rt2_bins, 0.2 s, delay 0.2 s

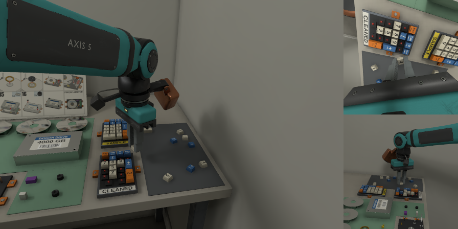R 585 145 54, 1 1 -100, 22 98 1, 17. Camera 255 -191 379, 74 51 -45, 60 -80 7

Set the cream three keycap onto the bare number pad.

0 117 123 122 130 129 101 255
